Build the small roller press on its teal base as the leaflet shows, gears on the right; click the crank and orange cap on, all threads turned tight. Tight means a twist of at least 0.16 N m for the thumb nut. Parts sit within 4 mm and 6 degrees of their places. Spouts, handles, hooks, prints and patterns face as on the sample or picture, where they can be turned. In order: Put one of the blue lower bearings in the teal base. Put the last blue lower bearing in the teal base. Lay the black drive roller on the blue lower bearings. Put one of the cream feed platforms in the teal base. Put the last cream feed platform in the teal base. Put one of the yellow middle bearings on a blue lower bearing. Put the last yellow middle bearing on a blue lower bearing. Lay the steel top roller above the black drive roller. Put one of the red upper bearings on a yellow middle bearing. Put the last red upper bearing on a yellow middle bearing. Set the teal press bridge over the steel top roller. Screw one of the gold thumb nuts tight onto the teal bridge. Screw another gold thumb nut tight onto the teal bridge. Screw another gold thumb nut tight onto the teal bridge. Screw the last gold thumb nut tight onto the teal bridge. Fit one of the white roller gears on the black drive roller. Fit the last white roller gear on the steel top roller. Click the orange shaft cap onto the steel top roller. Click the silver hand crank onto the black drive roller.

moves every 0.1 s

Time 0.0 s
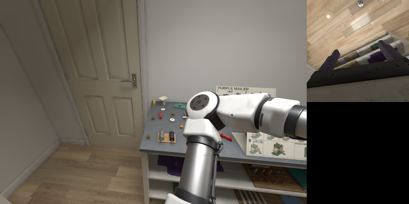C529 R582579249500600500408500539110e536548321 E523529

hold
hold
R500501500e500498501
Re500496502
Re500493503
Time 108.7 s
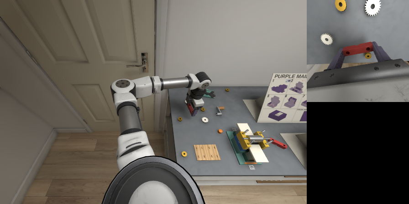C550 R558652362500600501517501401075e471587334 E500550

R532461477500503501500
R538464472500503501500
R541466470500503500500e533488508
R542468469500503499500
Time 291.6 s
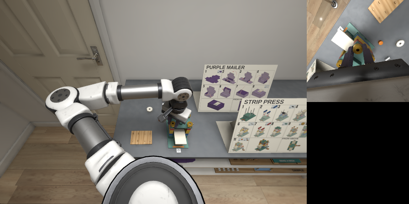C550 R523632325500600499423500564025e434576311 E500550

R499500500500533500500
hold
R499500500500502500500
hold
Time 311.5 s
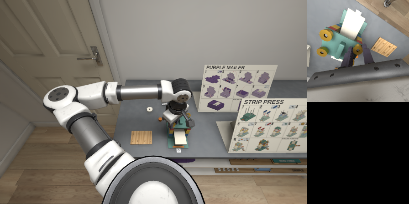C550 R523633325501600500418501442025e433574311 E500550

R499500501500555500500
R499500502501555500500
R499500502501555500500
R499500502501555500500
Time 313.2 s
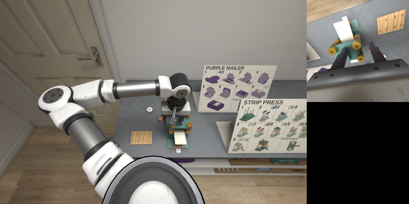C550 R521627326503600501400503501061e432573309 E500550

R483497508503479495500e479507475
R481502509503476493500e478512470
R477505511503473492500e475515464
R475506512503470491500e475517459
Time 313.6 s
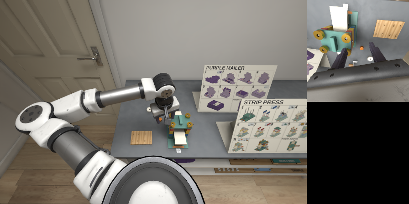C550 R512628330511599508407514465061e423577297 E500550

R474506512502468490500e478519457
R475506512502469489500e483521458
R477506512501472490500
R478506510500474490500
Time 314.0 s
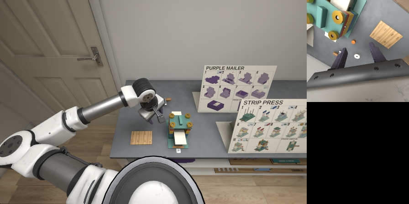C550 R503631334520597516430526433061e415586279 E500550

R476508511499471487500
R474512512499467485500
R476513512498469485500
R479513510497474487500
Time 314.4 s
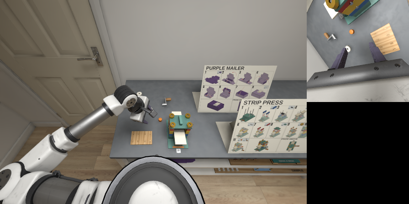C550 R492636340532591527477534409061e412596262 E500550

R480514510497475486500
R479515510496472484500e507532467
R475518512494468481500e511536466
R473520513492466478500
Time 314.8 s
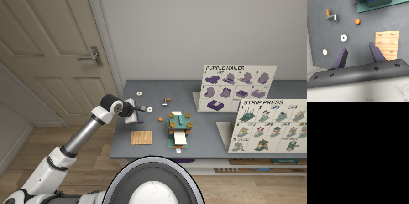C550 R482643344541584536526527407061e415609248 E500550

R473520513492467477500
R475518512492470478500
R480513509494477483500
R486509506495484488500
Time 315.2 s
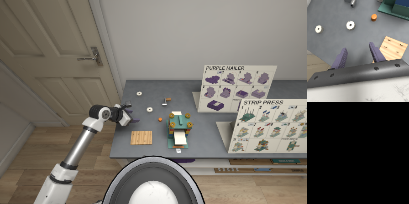C550 R473649349548575545565504424061e421621237 E500550

R492505503498491494500
R497502501499497498500
hold
hold
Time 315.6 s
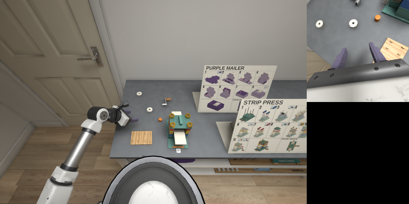C550 R472650349549574546569500427061e422623236 E500550

hold
B506494500
B517485500
B528475499
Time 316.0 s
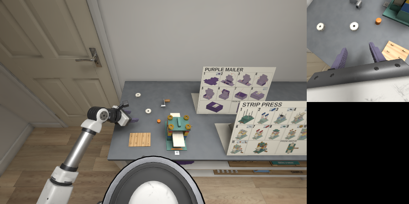C550 R472650350549574546568500427061e421623235 E500550

B534470499
R501501501 B535469499
B531473499
B522480499
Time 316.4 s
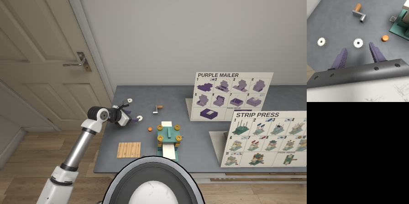C550 R472650349549574546568500427061e421623235 E500550

B510491500
hold
hold
hold
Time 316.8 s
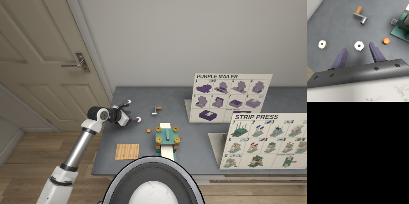C550 R472650350549574546568500427061e423623237 E500550

hold
hold
hold
R502508503
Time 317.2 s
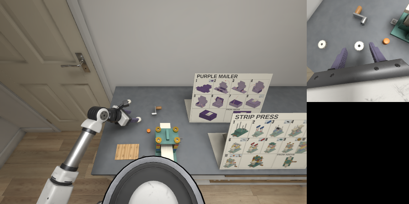C550 R472650350549574546568500427061e422623236 E500550

R505516506
R507522507500501500500
R507523507
R508523507
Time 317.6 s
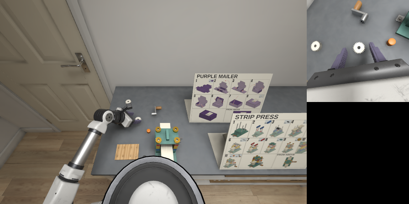C550 R475659353549574545568500426061e424626239 E500550

R507521506
R505519505
R504517504
R503510503
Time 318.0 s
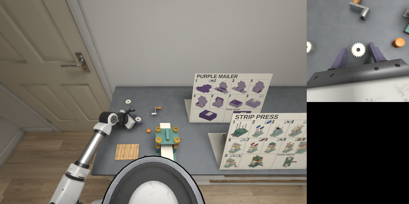C550 R477667355549574545568500426061e426629240 E500550

hold
hold
R500501500500500500460
R500501500500500500460
R500501500500500500460
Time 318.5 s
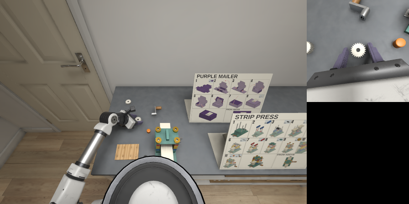C550 R477667355549574546568500426046e426629241 E500550

R500501500500500500460
R501501501500500500461
hold
R500501500
R500501500
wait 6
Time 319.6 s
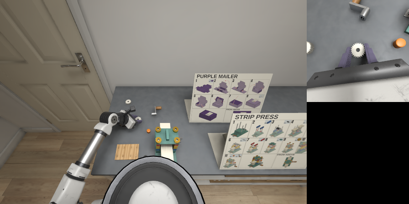C550 R477667355549574546568500426036e426629241 E500550

R497491497e500499498
R495479495
R495467495499501502500
R499461499498503505500
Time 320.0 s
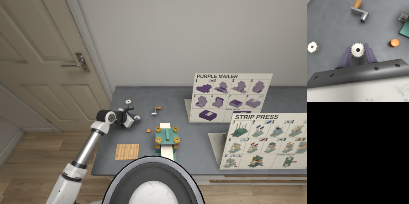C550 R475659353548575545568501426036e424626240 E500550

R510460509496506510500
R521462519494508515500
R528464526493509518500
R531466529493509520500
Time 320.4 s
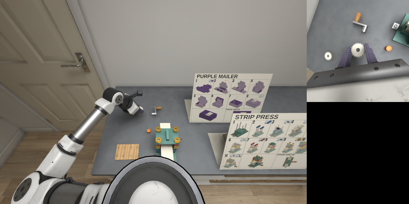C550 R481645358539585536560506420036e416609264 E500550

R531466529493510520500
R532466528493510520500e522447582
R535468524491511521500e534448578
R539471517488513523500e548448577
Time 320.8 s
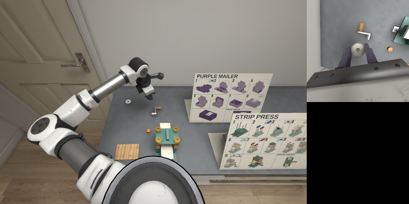C550 R496630371512597519543512410036e424586299 E500550

R543479502485516526500e558450570
R545490485482517526500e564446558
R540502469480516523500e562444542
R533512459481513519500e556455529
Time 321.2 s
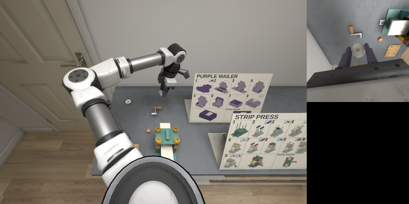C550 R512624368481598498520502402036e450563323 E500550

R527519454482511516500e548479523
R524522452482509514500e545491520
R523524452482509513500e544498518
R524523452483509513500e549500517
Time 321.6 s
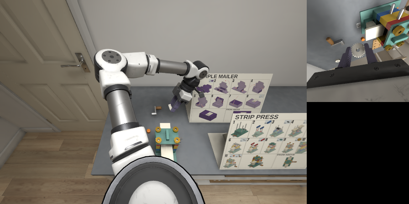C550 R524633346454586476506476403036e470556332 E500550

R524523452484509513500e554501515
R523522453484508512500e556507513
R522521456484508511500e551515510
R520520459485508511500e552517507
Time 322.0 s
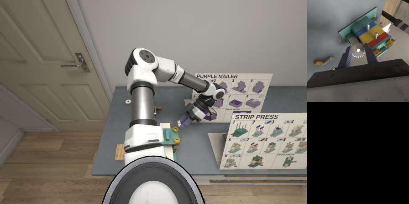C550 R534643326436568465500454411036e493560337 E500550

R516518465488506509500e543518504
R512515472491504507500e532519502
R505516478494503504500e519517501
R501515483496502502500e510515501
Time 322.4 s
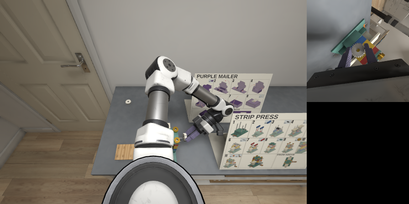C550 R539649315427556461500442418036e507567339 E500550

R499510490
hold
R500500500500500500500
hold
R500500500
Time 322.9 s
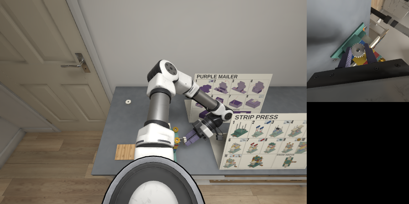C550 R539653311425554461499440420036e508570339 E500550

R498501500
R496501500
R494501500
R494501500
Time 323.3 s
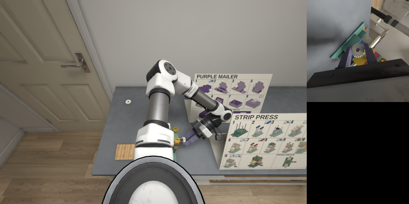C550 R537653311425554461499440420036e507570339 E500550

R494501500
R494500500
R494500500
R494500500
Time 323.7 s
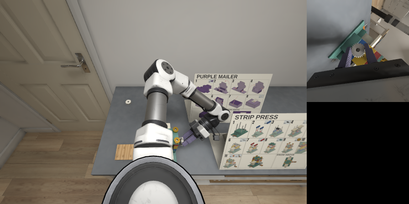C550 R535653311426554461499440420036e505570339 E500550

R493500500
R494500500
R494500500
R494499500
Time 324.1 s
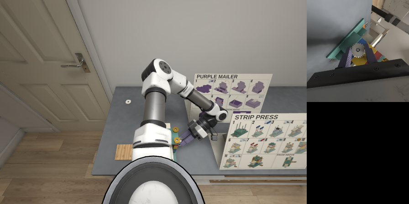C550 R533654311426554461499440420036e503569339 E500550

R494499500
R494500500
R494500500
hold
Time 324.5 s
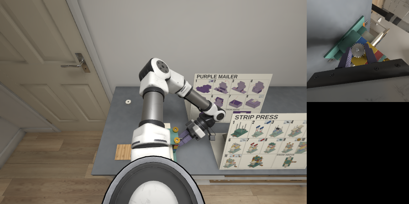C550 R530654311426554461499440420036e501568339 E500550

hold
hold
R500500500500500500514
hold
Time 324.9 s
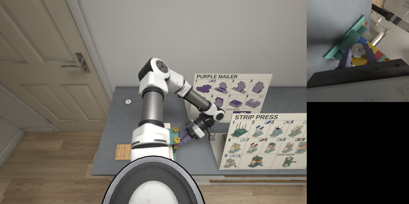C550 R530654311426554461499440420036e501568339 E500550

hold
hold
hold
hold
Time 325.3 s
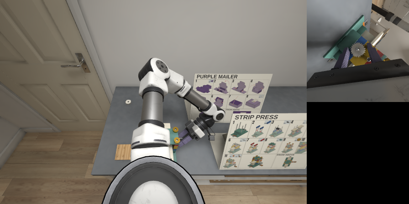C550 R530654311426554461499440420050e501568339 E500550

hold
hold
R508493505
R515485511501500499512
R511476521505498497500
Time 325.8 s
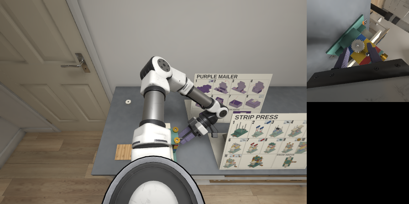C550 R533649314426555461499441419050e502567339 E500550

R501470531508497494500
R491463541511496493500
R489462542512496492500
R488462541513496491500
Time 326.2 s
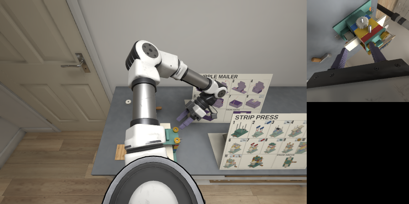C550 R531634330436569467499455411062e492553336 E500550

R488461540513496491500
R487461540512495491500
R488461541512495492500e471481485
R488462541512495492500e472486485
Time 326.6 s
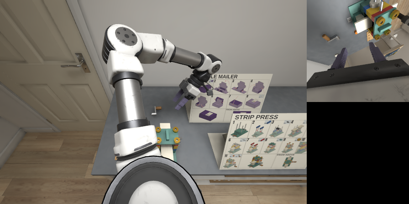C550 R526618347448582476501472404062e479540329 E500550

R488462541513496491500e473492487
R488461541513496491500e475496489
R487461542512495491500
R485463542512495491500
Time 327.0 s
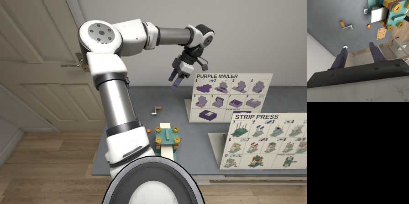C550 R521603363460591487504488401062e469537324 E500550

R482465543513495491500e480501492
R478469543513494490500e477507493
R473474543512494489500
R468478543512494488500
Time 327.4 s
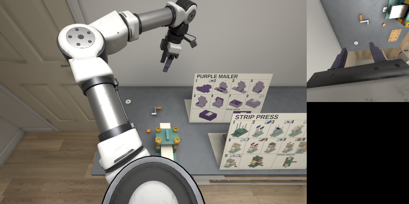C550 R510588383476597503513506401062e460537320 E500550

R465482541511494488500
R463488538510494488500
R462494535510494489500
R462498531509494489500
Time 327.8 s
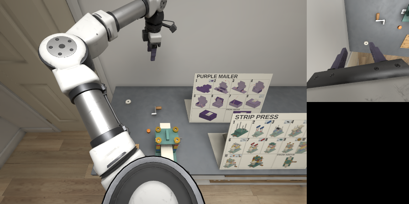C550 R494584399493598516525517405062e451540316 E500550

R462502528508495489500
R460508525508494487500
R456516523509493485500
R456526515509493482500
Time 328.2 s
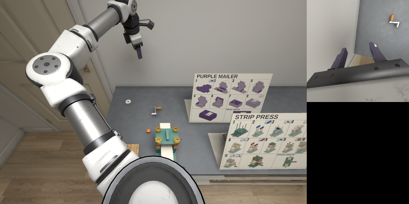C550 R477588409511596527537522410062e441549312 E500550

R461535505508493481500
R468542495507493482500
R475545487506494483500
R480547481505494484500
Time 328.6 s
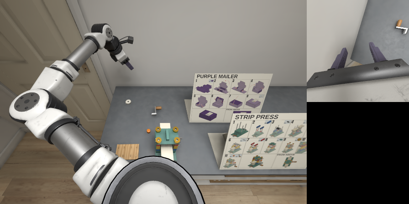C550 R464606406532587538551519416062e425567300 E500550

R483548479505495484500
R485549477504495485500
R485549477504496485500
R485548477504496485500
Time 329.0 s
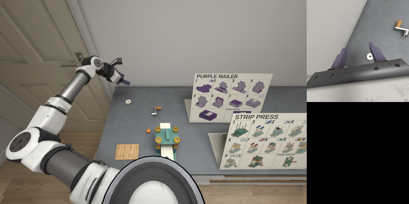C550 R457627397547575547560511421062e416588283 E500550

R485548477504495485500
R485547478504495486500
R486544479503496487500
R489535483502497489500
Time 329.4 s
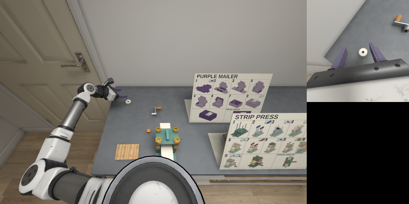C550 R452646388558561554567502426062e417610267 E500550

R492525488502498492500
R495514493501499496500
hold
hold
hold
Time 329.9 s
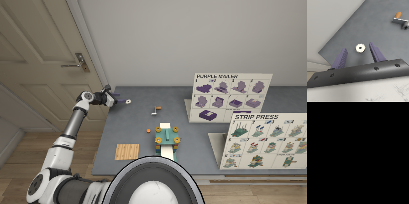C550 R450650385560557556568500427062e419617263 E500550

R504507503
R507515506
R510521508
R510522508
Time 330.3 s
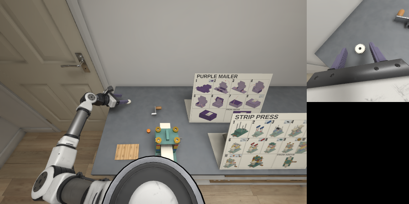C550 R452655387560558555568500427062e421619265 E500550

R510522508
R508521507
R507519506
R506516506
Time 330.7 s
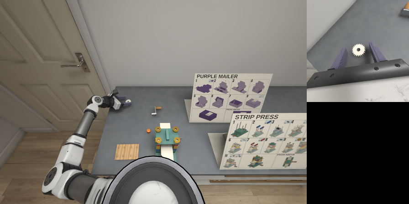C550 R456665390560558555568500426062e424623268 E500550

R504509504
R501503501
hold
hold
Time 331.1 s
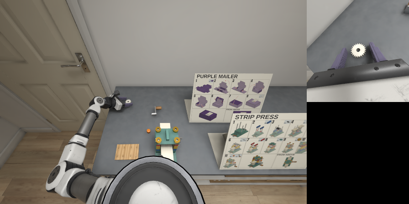C550 R457667391560558555568500427062e425624269 E500550

R500500500500500500460
R500500500500500500460
R500500500500500500460
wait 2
R500500500500500500460
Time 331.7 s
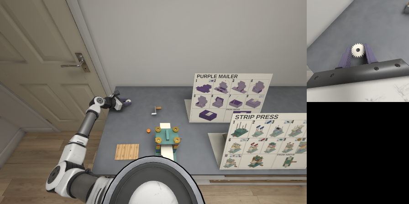C550 R457667391560558555568500427035e425624269 E500550

R500500500500500500464
hold
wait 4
R496490497
R493479492500500501500
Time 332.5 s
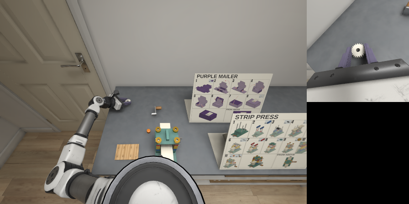C550 R456664390560558555568500427035e424624269 E500550

R495470486499502503500
R504468481496504506500
R522474476492508513500
R539484473489511518500
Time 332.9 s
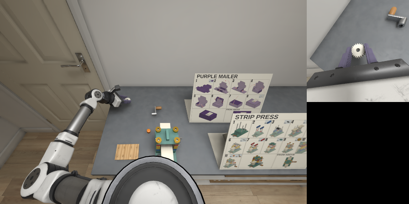C550 R461653382555570546562503421035e418612265 E500550

R548491471488513521500
R549493471487514521500
R549492472487514522500
R548491472487513522500e509457547
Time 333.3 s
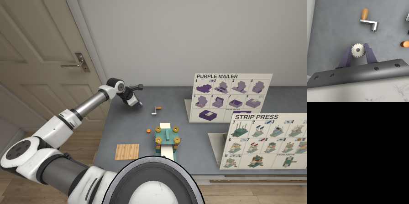C550 R479650371539589525546505411035e415592277 E500550

R548491472487513522500e516460551
R548491472487513521500
R547491471486513521500
R546490470485514521500
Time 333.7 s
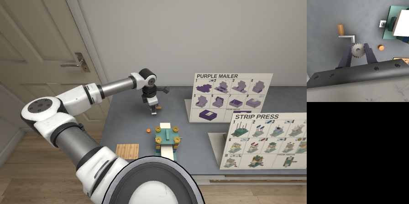C550 R499646359511599502528499404035e425575300 E500550

R545490467484514520500
R544491465484513519500
R542492462483513518500
R540493461482513517500
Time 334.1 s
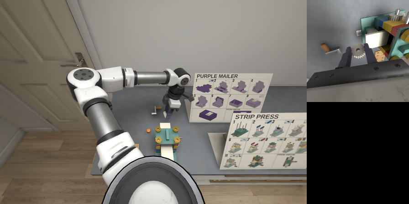C550 R520641342477595477509479403035e448566322 E500550

R534494461482512515500
R529496463482510513500e556493526
R527497462482509511500e556486520
R527497461483508511500e556488516
